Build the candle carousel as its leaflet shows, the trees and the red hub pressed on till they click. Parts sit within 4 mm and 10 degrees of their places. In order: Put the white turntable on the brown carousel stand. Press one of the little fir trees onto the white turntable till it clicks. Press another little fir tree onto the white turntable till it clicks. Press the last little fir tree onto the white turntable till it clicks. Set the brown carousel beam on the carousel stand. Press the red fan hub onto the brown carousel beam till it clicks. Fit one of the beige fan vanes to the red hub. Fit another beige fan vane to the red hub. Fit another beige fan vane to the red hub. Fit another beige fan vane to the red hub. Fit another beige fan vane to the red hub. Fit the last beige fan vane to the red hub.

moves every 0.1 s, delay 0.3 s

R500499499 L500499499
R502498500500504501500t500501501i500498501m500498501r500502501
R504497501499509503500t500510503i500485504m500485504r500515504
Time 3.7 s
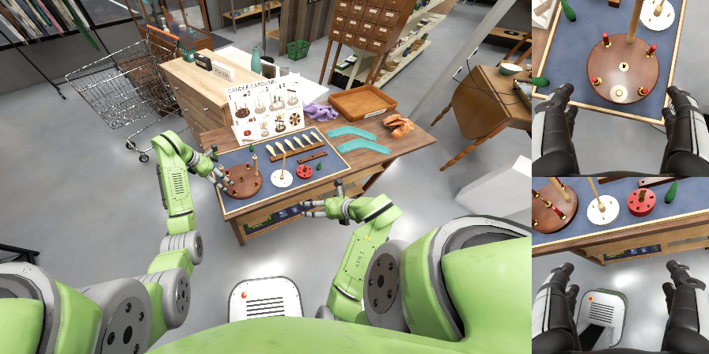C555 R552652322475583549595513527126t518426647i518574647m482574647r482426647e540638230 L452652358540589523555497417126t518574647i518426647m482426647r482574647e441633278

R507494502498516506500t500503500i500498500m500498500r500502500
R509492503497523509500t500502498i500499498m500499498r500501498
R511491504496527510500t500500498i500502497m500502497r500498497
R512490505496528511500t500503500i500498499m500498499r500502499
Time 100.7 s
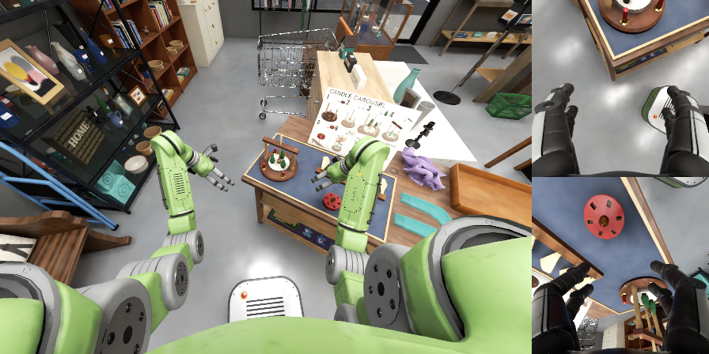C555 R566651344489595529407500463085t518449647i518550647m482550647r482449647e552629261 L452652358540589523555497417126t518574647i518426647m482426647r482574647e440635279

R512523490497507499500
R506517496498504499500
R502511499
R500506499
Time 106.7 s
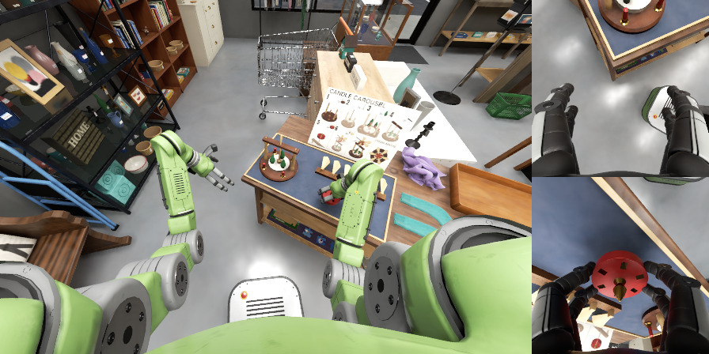C555 R569665344495597525402500478064t519460646i518540646m482539646r482458646e552633261 L452652358540589523555497417126t518574647i518426647m482426647r482574647e440635279

R468462527500497501500
R468462527
R468463528500499500500e491468532 Le500500501
R468463528e489464531
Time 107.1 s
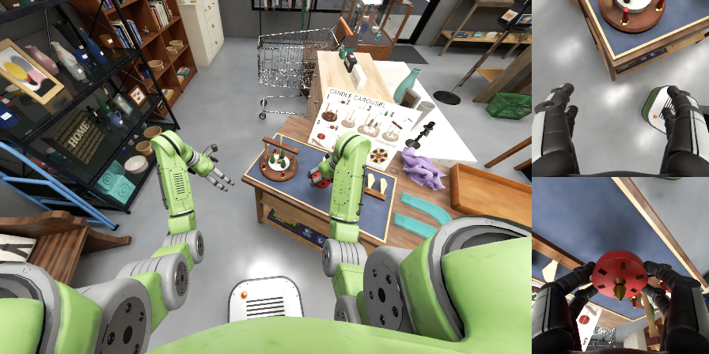C555 R555649356494597524403500475064t519460646i518540646m482539646r482458646e551624275 L452652358540589523555497417126t518574647i518426647m482426647r482574647e441635279

R467463528500500500500e487463530 Le500498500
R467465529500501500500e486465532 Le500500501
R466467530500502500500
R466469530501502500500
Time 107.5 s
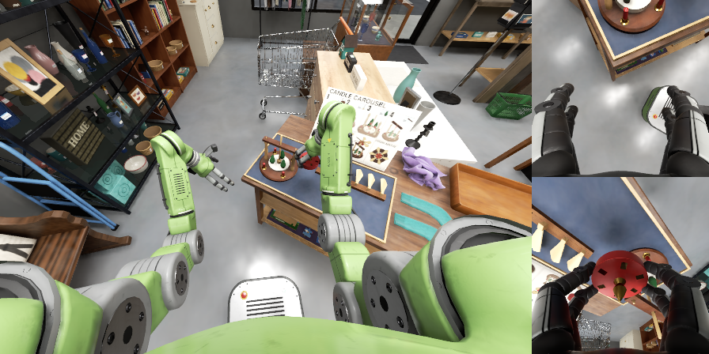C555 R541634368494597523404500473064t519460646i518540646m482539646r482458646e546610288 L452653358540589523555497417126t518574647i518426647m482426647r482574647e441636278

R466473530502502501500
R470485527
R476497523501501501500
R485507515501501500500
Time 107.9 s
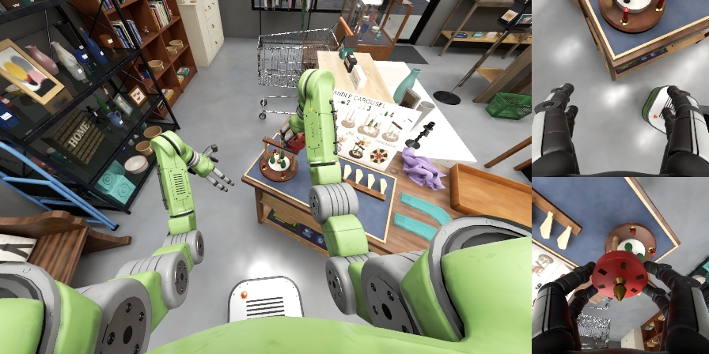C555 R527620381495597522403501476064t519460646i518540646m482539646r482458646e539597303 L452652358540589523555497417126t518574647i518426647m482426647r482574647e441636278

R494511507501501500500
R499510501
R501506499
hold
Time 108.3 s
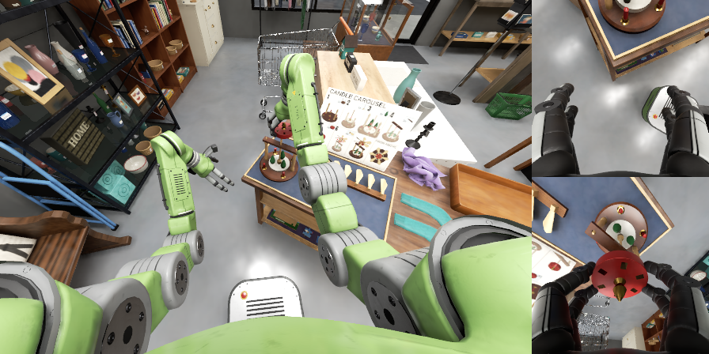C555 R518620390495597522403501477064t519460646i518540646m482539646r482458646e535595309 L452652358540589523555497417126t518574647i518426647m482426647r482574647e441636278

hold
Ri501456485m501458486r501544486
hold
hold
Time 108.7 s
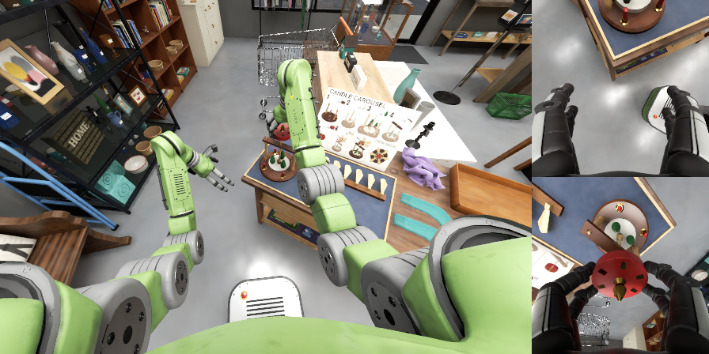C555 R517622391495597523403500478064t519460646i518540646m482539646r482458646e535596309 L452652358540589523555497417126t518574647i518426647m482426647r482574647e441636278

hold
Ri501456485m501458486r501544486
Ri501456485m501458486r501544486
Ri501456485m501458486r501544486
Ri501456485m501458486r501544486
Ri501456485m501458486r501544486
Ri501456485m501458486r501544486
Ri501456485m501458486r501544486
Ri501456485m501458486r501544486
Ri501456485m501458486r501544486
Ri501456485m501458486r501544486
Ri501456485m502458486r502544486
Ri502456485m502458486r502544486
R500502499t499530492i502456485m502458486r502544486
R500505499i502456485m502458486r502544486
R500506499i502456485m502458486r502544486
R501505498i502456485m502458486r502544486
R501503498i502456485m502458486r502544486
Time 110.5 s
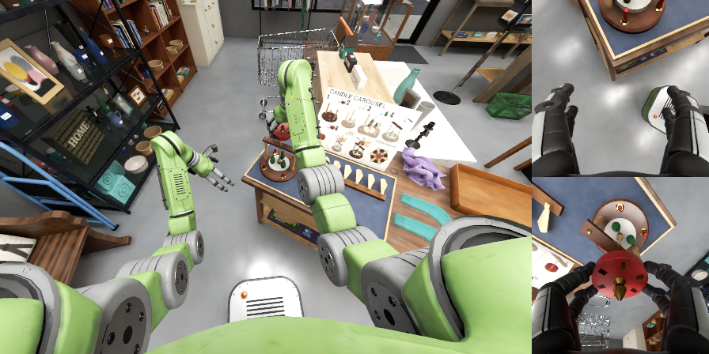C555 R517623391495597523403500478064t519460646i518540646m482539646r482458646e535597308 L452652358540589523555497417126t518574647i518426647m482426647r482574647e441636278

Ri502456485m502458486r502544486
Ri502456485m502458486r502544486
Ri502456485m502458486r502544486
Ri502456485m502458486r502544486
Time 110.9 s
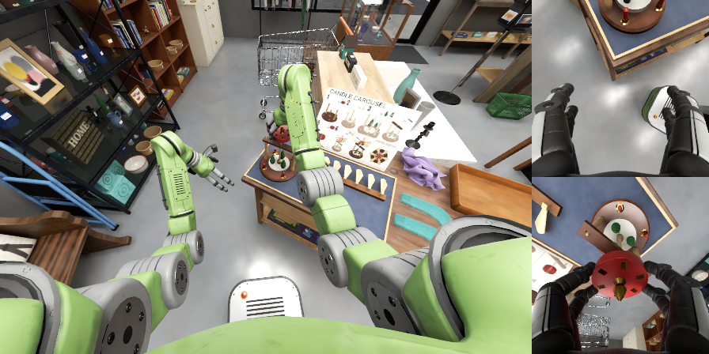C555 R517625391495597523403500478064t519460646i518540646m482539646r482458646e535599308 L452652358540589523555497417126t518574647i518426647m482426647r482574647e441636278

Ri502456485m502458486r502544486
Ri502456485m502458486r502544486
Ri502456485m502458486r502544486
Ri502456485m502458486r502544486
Ri502456485m502458486r502544486
R500501499i502456485m502458486r502544486
R500504499i502456485m502458486r502544486
R500505498i502456485m502458486r502544486
R501504498i502456485m502458486r502544486
R501503499i502456485m502458486r502544486
Ri502456485m502458486r502544486
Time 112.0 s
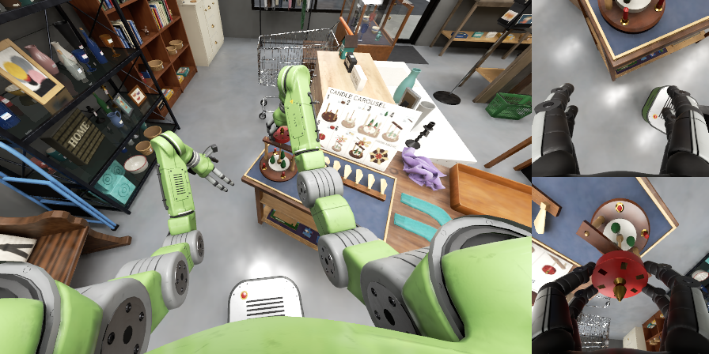C555 R517626391495597523403500478064t519460646i518540646m482539646r482458646e535600308 L452652358540589523555497417126t518574647i518426647m482426647r482574647e441636278

R500502498i502456485m502458486r502544486
Ri502456485m502458486r502544486
Ri502456485m502458486r502544486
R501500499i502456485m502458486r502544486
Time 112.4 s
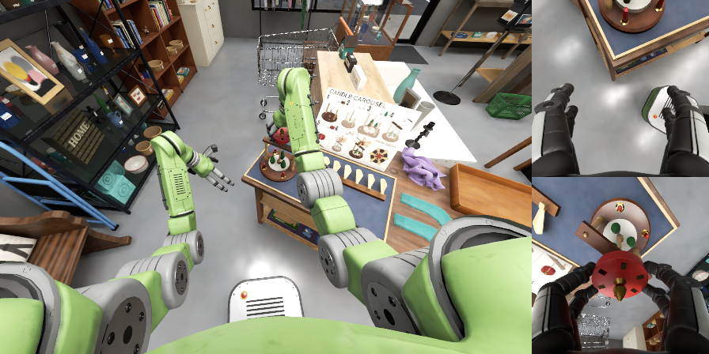C555 R517627391495597523403500478064t519460646i518540646m482539646r482458646e535600308 L452652358540589523555497417126t518574647i518426647m482426647r482574647e441636278

R501499499i502456485m502458486r502544486
R500498499i502456485m502458486r502544486
R500497498i502456485m502458486r502544486
Ri502456485m502458486r502544486
Ri502456485m502458486r502544486
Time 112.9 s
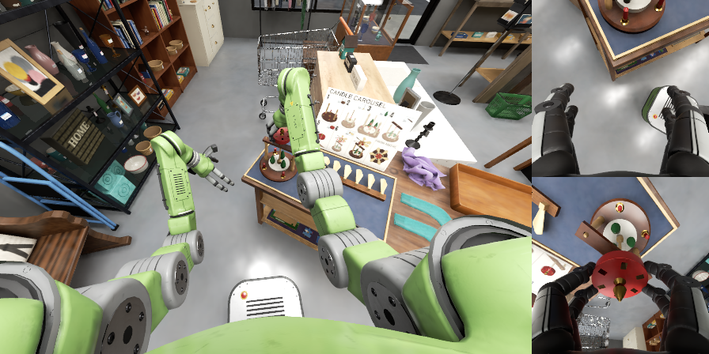C555 R517627391495597523403500478064t519460646i518540646m482539646r482458646e535600308 L452652358540589523555497417126t518574647i518426647m482426647r482574647e441636278

Ri502456485m502458486r502544486
R501499499i502456485m502458486r502544486
Rt499516498i501476496m501477496r501523496
Rt500499500i500499500m500499500r500500501
Ri500501500m500501500r500499500
Rt500499500i500501500m500501500r500499500
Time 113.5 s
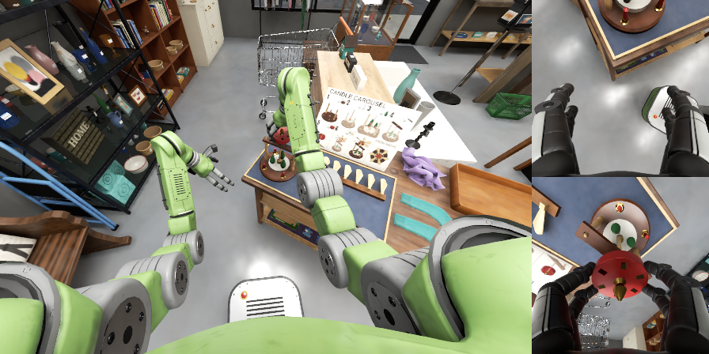C555 R517627391495597523403500478064t519460646i518540646m482539646r482458646e535600308 L452652358540589523555497417126t518574647i518426647m482426647r482574647e441636278

Rt500499500i500501500m500501500r500499500
Rt500498500i500502500m500502500r500498500
Rt500494500i500507500m500508500r500494500
Rm500507500
Rt500497500i500504500m500504500r500498500
hold
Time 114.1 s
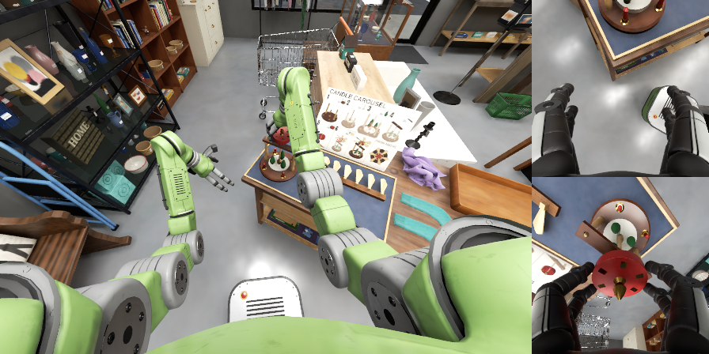C555 R517627391495597523403500478074t519454646i518545647m482544646r482453647e535600308 L452652358540589523555497417126t518574647i518426647m482426647r482574647e441636278

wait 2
R502490496t500501500i500499500m500499500
R505481492501501501500t500508500i500490500m500490500r500510500
R514474486504505501500t500503500i500498500m500497500r500502500
R523474481506509501500t500504500i500495500m500495500r500505500
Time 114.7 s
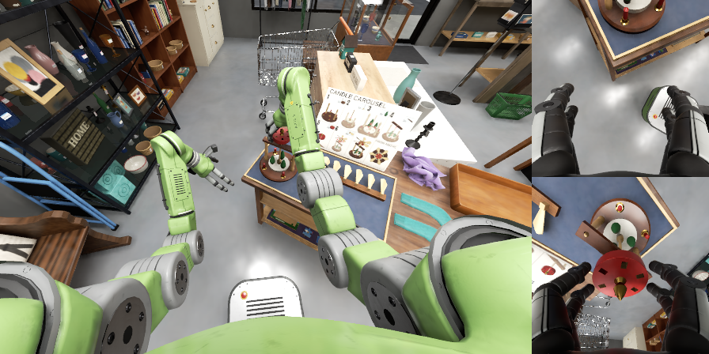C555 R517627391495597523403500478081t519451646i518549647m482548646r482451647e535599308 L452652358540589523555497417126t518574647i518426647m482426647r482574647e441636278

R532482479507511501500t500504500i500495500m500495500r500505500
R539494482506513501500t500507500i500495500r500508500
R543511487504514500500t500505500i500495500m500495500r500505500
R544525492503515500500t500505500i500495500m500495500r500505500
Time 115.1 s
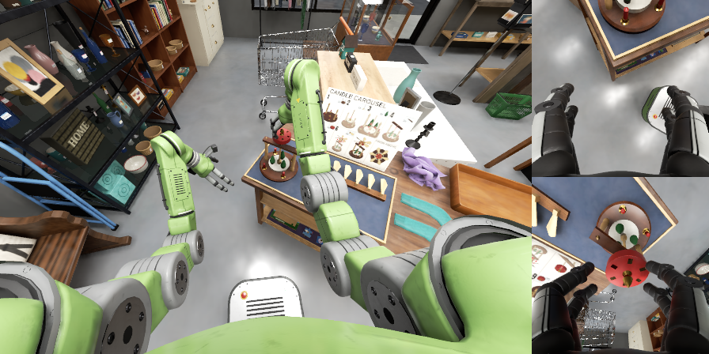C555 R524616385496595530401500486070t519457647i518543647m482543646r482456647e539601301 L452652358540589523555497417126t518574647i518426647m482426647r482574647e441636278

R542534495503515499500t500505500i500495500m500495500r500505500
R539538497503515499500t500507500i500493500m500493500r500507500
R536541498503515499500i500495500m500495500
R535541498503515499500t500505500i500493500m500493500r500507500
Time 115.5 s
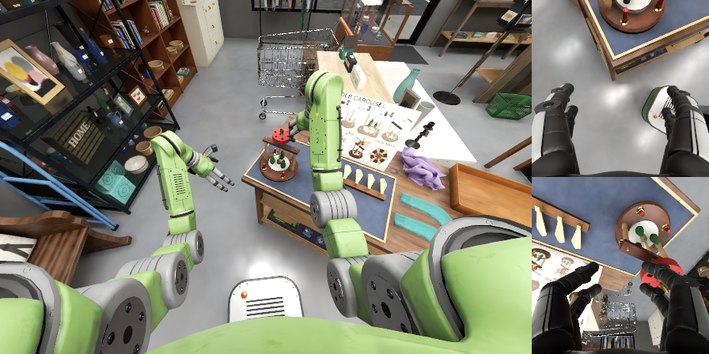C555 R540621381501593537400499504058t519463647i518537647m482537646r482463647e544608296 L452652358540589523555497417126t518574647i518426647m482426647r482574647e441636279

R534542499503515499500t500505500
R532542500503515498500t500507500i500493500m500493500r500507500
R528541501503514498500
R522537502503512499500t500505500i500495500m500495500r500505500
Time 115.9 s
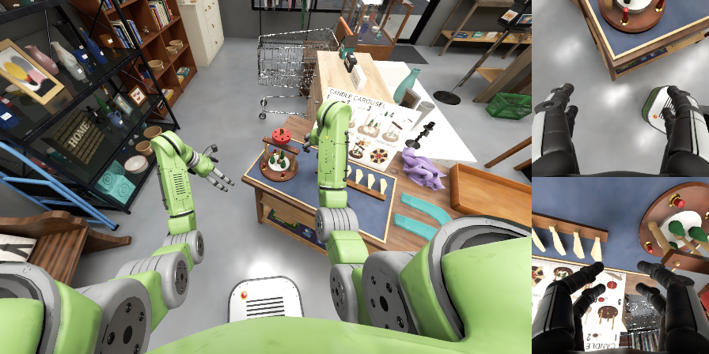C555 R558640380511591539404500529042t519471647i518530647m482529647r482471647e549624288 L452652358540589523555497417126t518574647i518426647m482426647r482574647e441636278

R515529503502508499500t500504500i500495500m500495500r500505500
R510521502502505499500t500506499i500491498m500492498r500509498
R505514501t500514495i500480493m500481493r500520493
R502509501t500502499i500496499m500497499r500504499
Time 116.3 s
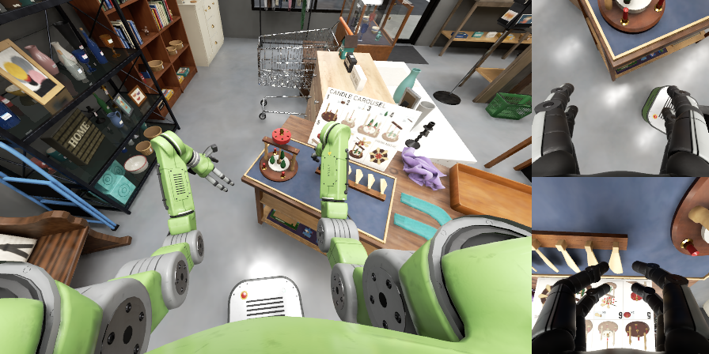C555 R569658381520590539411500546029t519478647i518523647m482523646r482477647e551630285 L452652358540589523555497417126t518574647i518426647m482426647r482574647e441636278

R501503501t500495501i500505502m500505502r500494502
R500502499t500492503
R500501499m500505502
hold
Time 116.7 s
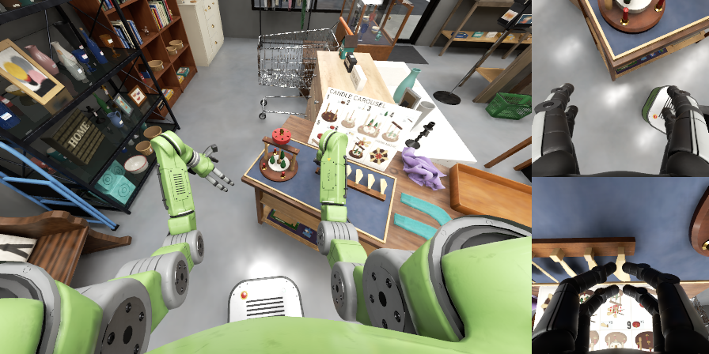C555 R572663382522589540413500549009t519486644i518512644m482512643r482489644e551631284 L452652358540589523555497417126t518574647i518426647m482426647r482574647e441636278

hold
hold
hold
hold
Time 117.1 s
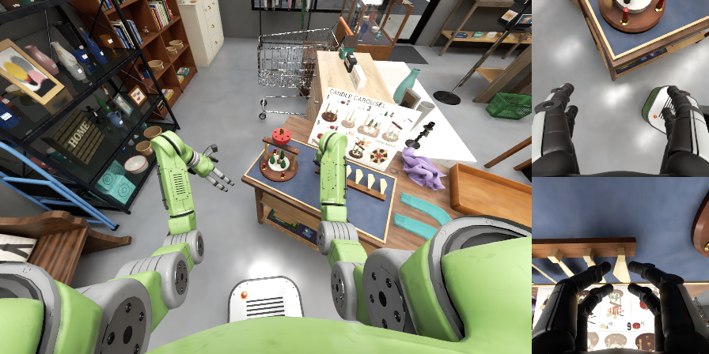C555 R572664383522589540413500549022t519480647i518519646m482519646r482481646e551631284 L452652358540589523555497417126t518574647i518426647m482426647r482574647e441636278

hold
R500505502500501500500
R500511504
R501513504
R501512503
R501508501500500500500
R501505500
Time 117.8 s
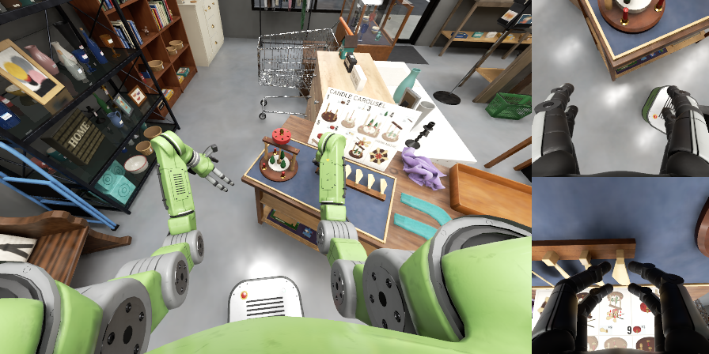C555 R572668384522589539413500550022t519480647i518519646m482519646r482481646e551632285 L452652358540589523555497417126t518574647i518426647m482426647r482574647e441636278

hold
R500500499
hold
Rt500505500i500496500m500496500r500504500
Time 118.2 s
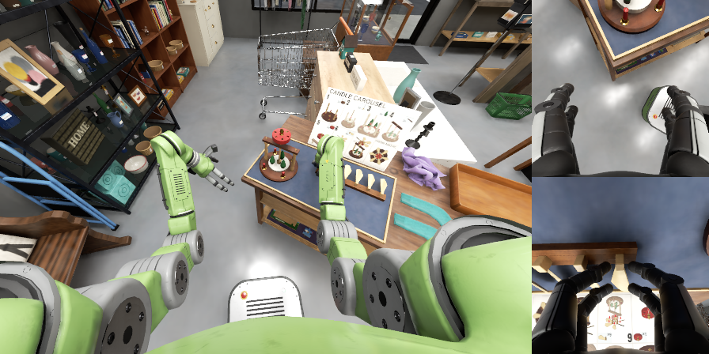C555 R572671385523589539413500550022t519480647i518519646m482519646r482481646e551632285 L452652358540589523555497417126t518574647i518426647m482426647r482574647e441636278

hold
Rt500505500i500496500m500495500r500505500
Rt500505500i500496500m500495500r500505500
Rt500505500i500496500m500495500r500505500
Rt500505500i500496500m500495500r500505500
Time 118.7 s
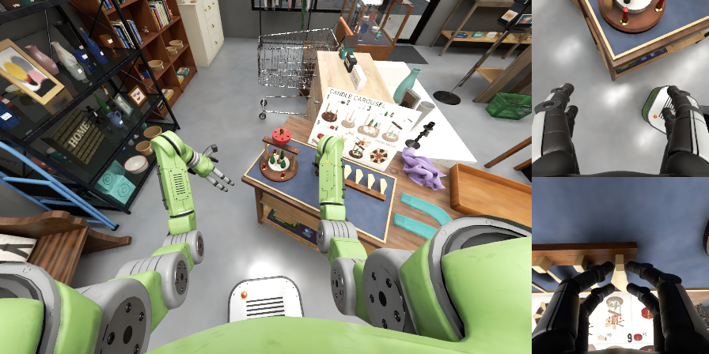C555 R572671385522589539413500550014t519485647i518515646m482515646r482485646e551632285 L452652358540589523555497417126t518574647i518426647m482426647r482574647e441636278

Rt499500500i500501500m500495500r500505500
Rm500495500r500505500
Rt500499499i500500499m500495500r500505500
Rt500504499i500496499m500498499r500502499
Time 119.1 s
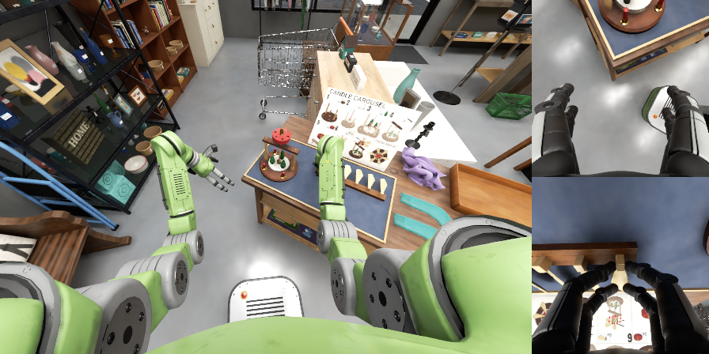C555 R572671385523589539413500550009t519488647i518514647m482509647r482490647e551632285 L452652358540589523555497417126t518574647i518426647m482426647r482574647e441636278

Rt500508497i500489496m500492496r500508496
Rt500512496i500484494m500487493r500513493
R500498499t500512494i500483492m500486492r500514492
R500497499t500512495i500483493m500486493r500514493
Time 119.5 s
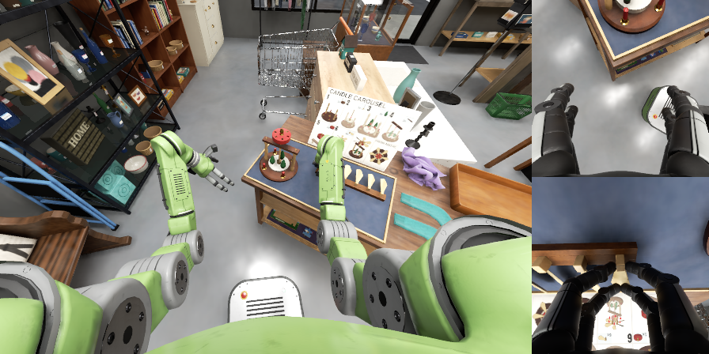C555 R572671385522589539413500550008t518489647i518513646m482506646r482493646e551632285 L452652358540589523555497417126t518574647i518426647m482426647r482574647e441636278

R500495499
R500492499
R500490499
R500490499
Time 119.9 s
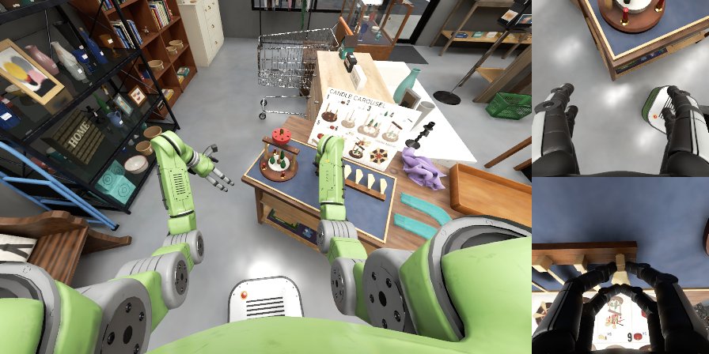C555 R572670385523589539413500550006t518490646i518513646m482505645r482494645e551632285 L452652358540589523555497417126t518574647i518426647m482426647r482574647e441636278

R500492499
hold
hold
hold
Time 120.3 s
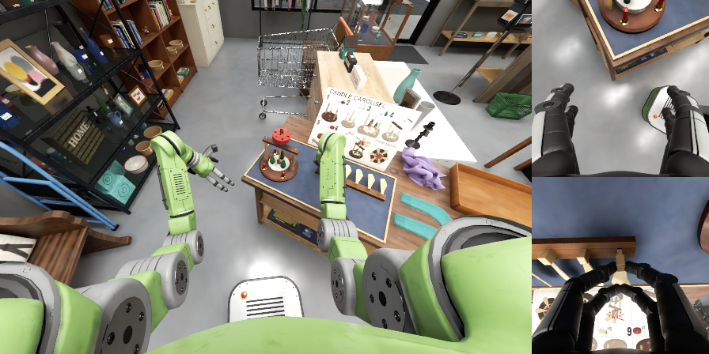C555 R572666385522589539413500550006t518490646i518513646m482505645r482494645e551631286 L452652358540589523555497417126t518574647i518426647m482426647r482574647e441636278

R496490499500501500500
R492479501500503499500
R485468503501506499500
R478461504502508500500
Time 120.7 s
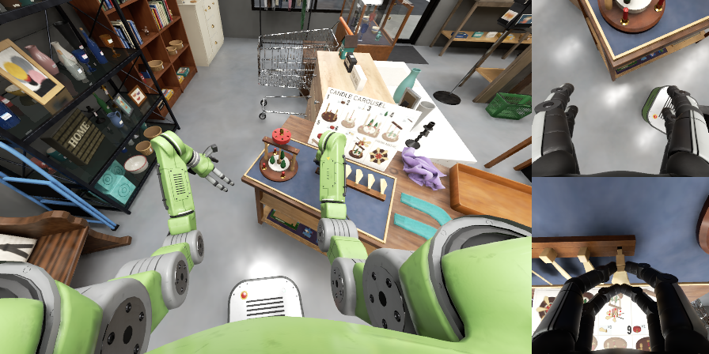C555 R572665385523589539414500550006t518490646i518513646m482505645r482494645e551630286 L452652358540589523555497417126t518574647i518426647m482426647r482574647e441636278

R475457505502508500500
R473455506501509499500
R472455506501510499500
R472456506501510500500
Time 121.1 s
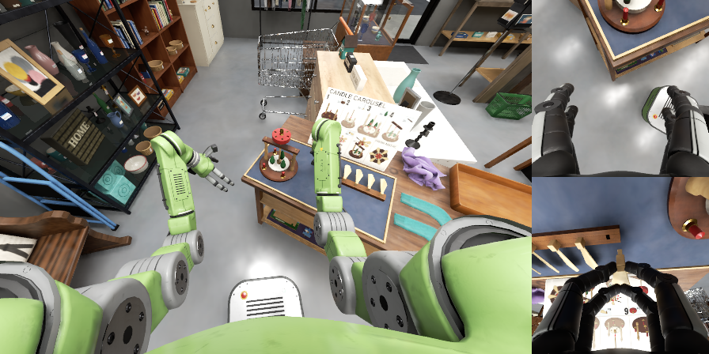C555 R564649387527588539419499559006t518490646i518512646m482505645r482494645e547625292 L452652358540589523555497417126t518574647i518426647m482426647r482574647e441636278

R472457506501510500500e482467521 Le500500501
R471457506501511500500
R470457506501511500500
R469458507501510500500
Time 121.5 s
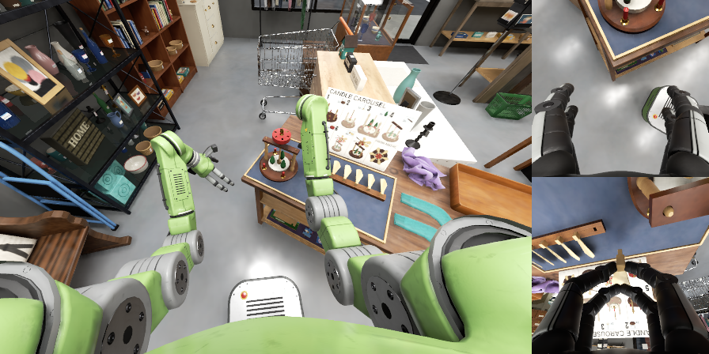C555 R554633390533587536427499569006t518490647i518512646m482505645r482494645e542617298 L452652358540589523555497417126t518574647i518426647m482426647r482574647e441636278

R467464508501509500500
R466471507501508499500
R469485506501507499500
R474497505502506499500
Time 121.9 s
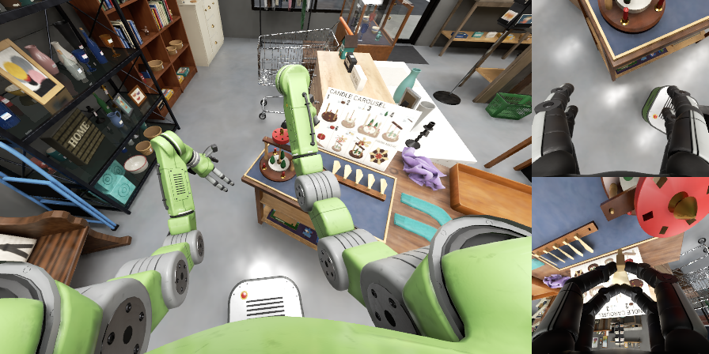C555 R539613393539587531440498580006t518490647i518512646m482505645r482494645e531598309 L452652358540589523555497417126t518574647i518426647m482426647r482574647e441636278

R484506503501504500500
R493510501
R498510499
R501507499501500500500
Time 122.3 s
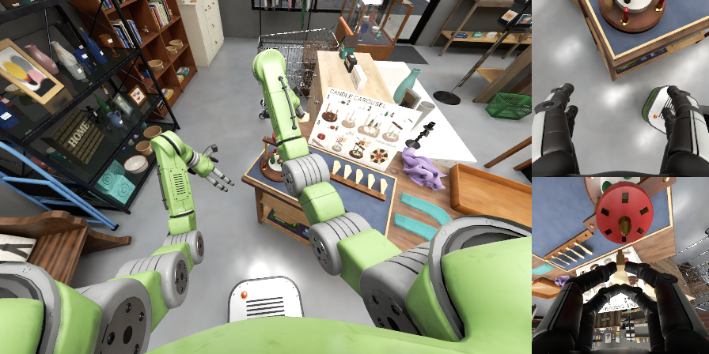C555 R528611396543586529448498585006t518490647i518512646m482505645r482494645e524591313 L452652358540589523555497417126t518574647i518426647m482426647r482574647e441636278

hold
R501502498
hold
hold
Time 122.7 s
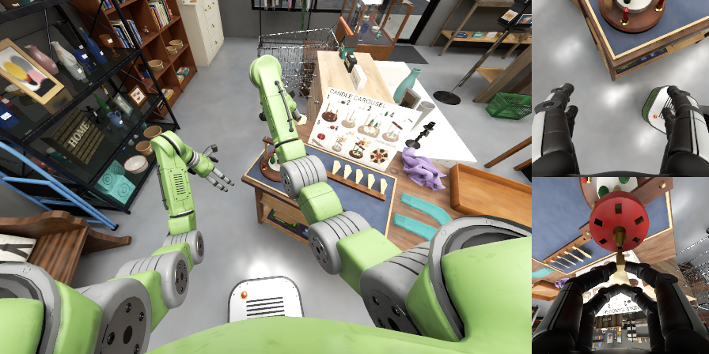C555 R527614396543585529448497586006t518490647i518512646m482505645r482494645e524594312 L452652358540589523555497417126t518574647i518426647m482426647r482574647e441636278

hold
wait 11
R502501499500499501500
R502503499499499501500
R501504499
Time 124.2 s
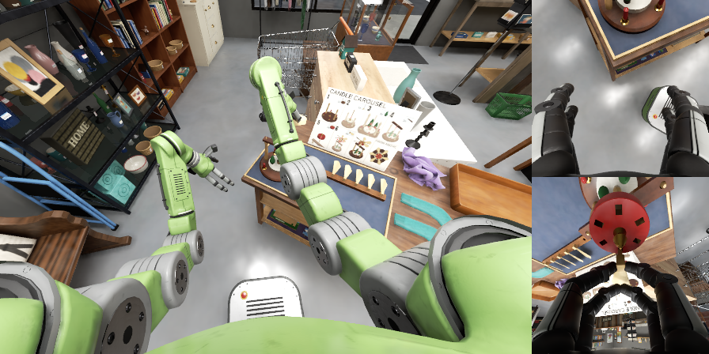C555 R527614396543585529448497585006t518490647i518512646m482505645r482494645e524594312 L452652358540589523555497417126t518574647i518426647m482426647r482574647e441636278

R500505499
hold
hold
hold
